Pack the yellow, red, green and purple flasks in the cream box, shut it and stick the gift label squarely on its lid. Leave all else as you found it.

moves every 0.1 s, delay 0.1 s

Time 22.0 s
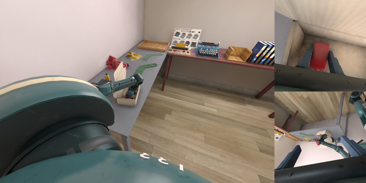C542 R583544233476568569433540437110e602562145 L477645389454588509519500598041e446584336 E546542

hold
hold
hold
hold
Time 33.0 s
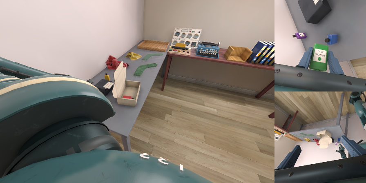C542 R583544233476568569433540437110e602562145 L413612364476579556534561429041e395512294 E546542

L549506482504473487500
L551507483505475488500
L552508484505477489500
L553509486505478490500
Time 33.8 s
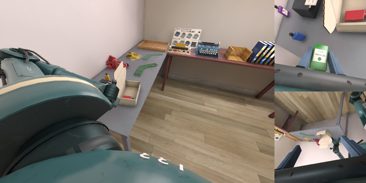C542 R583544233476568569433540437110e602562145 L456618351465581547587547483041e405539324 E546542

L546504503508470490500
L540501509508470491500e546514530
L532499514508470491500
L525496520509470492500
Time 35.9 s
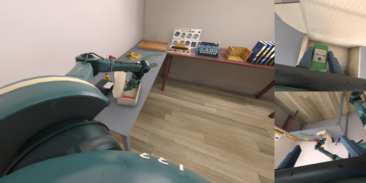C542 R583544233476568569433540437110e602562145 L480619388446583511519500598041e446553348 E546542

L490534501
L493537500
L497533500
L500524500500500500500
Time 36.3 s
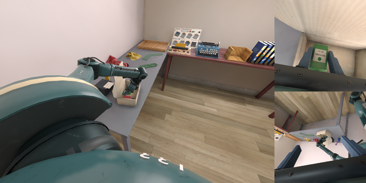C542 R583544233476568569433540437110e603562145 L477631388445583511519500598041e447557347 E546542

L500514500
L501506500
hold
hold
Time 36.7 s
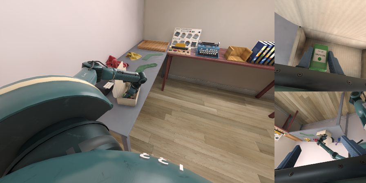C542 R583544233476568569433540437110e602562145 L477638388445583511519500598041e449560347 E546542

hold
L503505499500500499509
L506507498
L508510498
L506508499
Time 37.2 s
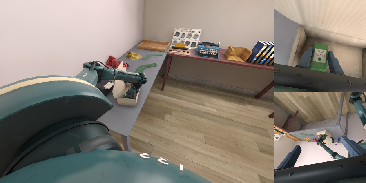C542 R583544233476568569433540437110e602562145 L478639388445583511519500598042e451561347 E546542

hold
hold
L500504500
hold
L500500500500500500500
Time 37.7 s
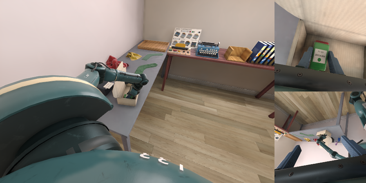C542 R583544233476568569433540437110e602562145 L479641388445583511519500598041e452562347 E546542

hold
hold
hold
L500501501500500500510
L500501501500500500507
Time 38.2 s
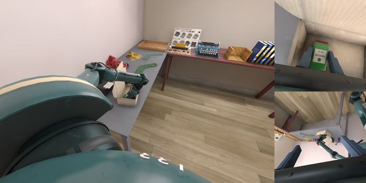C542 R583544233476568569433540437110e602562145 L479640387445583511519500598041e452562347 E546542

L500500500
hold
hold
L500494500
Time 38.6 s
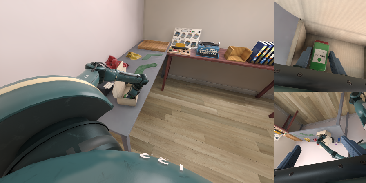C542 R583544233476568569433540437110e602562145 L479641387445583511519500598048e452562347 E546542

L500487500
L500472500
L500457500500500499500
L500447500501499496500
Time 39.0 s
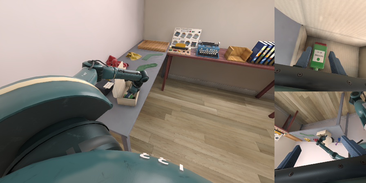C542 R583544233476568569433540437110e602562145 L479632387445583511519500598048e450559347 E546542

L500444500503499493500
L500444501506498487500
L501445502509498481500
L501445502510497476500
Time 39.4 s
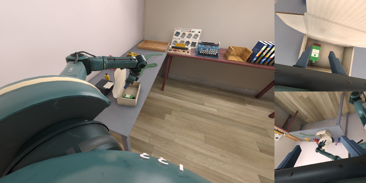C542 R583544233476568569433539437110e602562145 L480609388458589516517491598048e439551346 E546542

L501445502511497474500
L497445502511497474500
L493446501511497474500
L483449499510498476500
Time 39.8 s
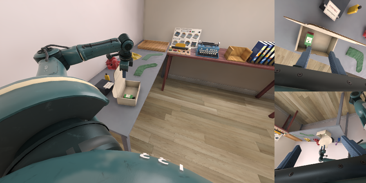C542 R583544233476568569433539437110e602562145 L479586388492595530506471596048e421543338 E546542

L472455496509498480500e456492460
L460467494507498485500e459498455
L453479492504499490500e465500454
L447491491502499494500e470501454
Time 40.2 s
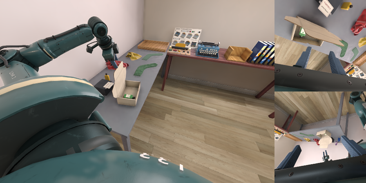C542 R583544233476568569433540437110e602562145 L466569387516590541493460591048e403539321 E546542

L445500491501497497500
L445510495501493496500
L447517499502490493500
L449523503504486490500
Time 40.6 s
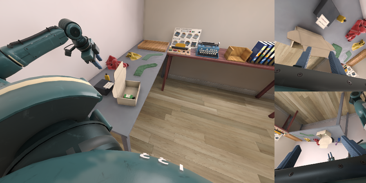C542 R583544233476568569433540437110e602562145 L444570384519588544484459590048e392540302 E546542

L451527505504483489500
L453530508504481487500e494516470
L456533510505480486500e497520477
L458536512506478485500e499522481
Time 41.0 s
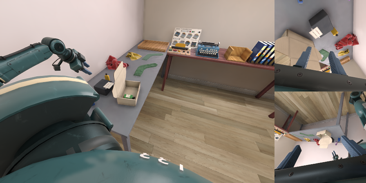C542 R583544233476568569433540437110e602562145 L424582386522581554456459580048e388544287 E546542

L459537513506477484500e501523486
L460538513506476484500e502523489
L461539514506475483500e504526495
L461539514506475483500
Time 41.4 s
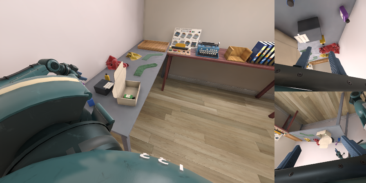C542 R583544233476568569433540437110e602562145 L407598392519571568424467556048e388554281 E546542

L461539514506476483500
L461540514506476484500
L462540515506476484500
L466540518505478485500
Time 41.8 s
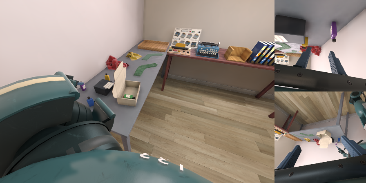C542 R583544233476568569433540437110e602562145 L391615398509561579404486523048e391566281 E546542

L471539521504482488500
L482530521503488492500
L492520518
L498509511
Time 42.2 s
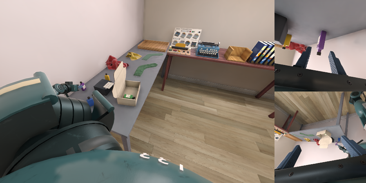C542 R583544233476568569433540437110e603562145 L381629406500556583400501500048e397577289 E546542

hold
L500500501
hold
hold
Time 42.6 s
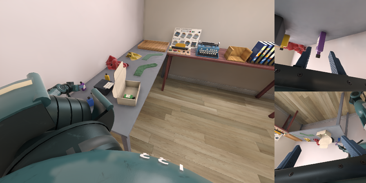C542 R583544233476568569433540437110e602562145 L381631408500556583400500500048e399579293 E546542

L500505504
L500511509
L500520517
L500526523
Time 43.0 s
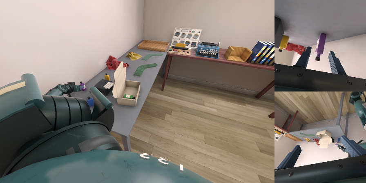C542 R583544233476568569433540437110e602562145 L381634411500556583400500500048e401581295 E546542

L501524523
L501515518
L500507510
hold
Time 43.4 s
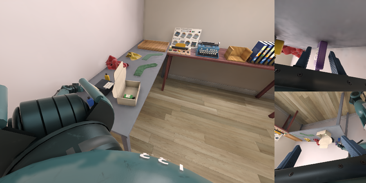C542 R583544233476568569433540437110e602562145 L381642419500556583400500500048e412586309 E546542

L500501500
L500501500500500500495
hold
L500500500500500500495
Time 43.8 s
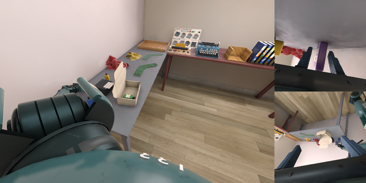C542 R583544233476568569433540437110e602562145 L381643419500556583400500501043e413586311 E546542

hold
L500500500500500500495
L500500500
L500500500500499500495
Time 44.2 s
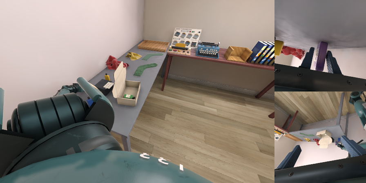C542 R583544233476568569433540437110e602562145 L381643419500556583400500501033e413586311 E546542

hold
L500500500500500500495
hold
L500500500500500500495
